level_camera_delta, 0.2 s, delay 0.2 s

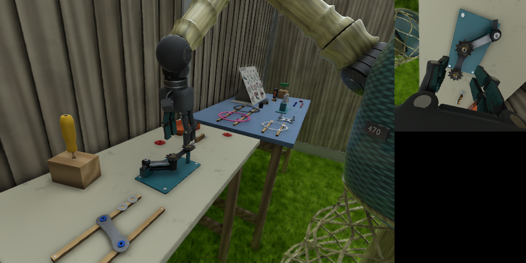R -38 240 561, 8 99 14, -86 0 52, 58. Camera 369, 2 38 93, 100 -6 0

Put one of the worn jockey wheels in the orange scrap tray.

R525517537487501508500
